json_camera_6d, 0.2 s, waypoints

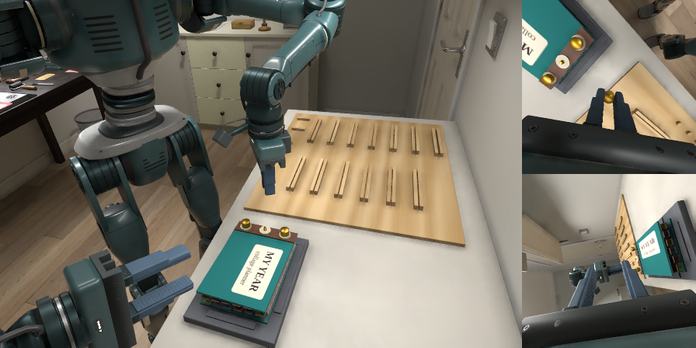R -102 121 450, 77 -27 57, -1 90 44, 40. L 15 23 723, 6 83 56, -20 -54 82, 15. Base. Camera 521, -6 -83 -56
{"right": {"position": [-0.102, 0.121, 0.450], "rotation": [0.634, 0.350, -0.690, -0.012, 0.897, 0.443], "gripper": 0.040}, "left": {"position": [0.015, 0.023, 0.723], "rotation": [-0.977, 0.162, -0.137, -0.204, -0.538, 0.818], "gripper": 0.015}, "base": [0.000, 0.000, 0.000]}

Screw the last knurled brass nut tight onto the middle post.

{"right": {"position": [-0.102, 0.121, 0.450], "rotation": [0.634, 0.350, -0.690, -0.012, 0.896, 0.443], "gripper": 0.040}, "left": {"position": [-0.001, 0.058, 0.675], "rotation": [-0.858, 0.323, -0.399, -0.511, -0.451, 0.732], "gripper": 0.000}, "base": [0.000, 0.000, 0.000]}
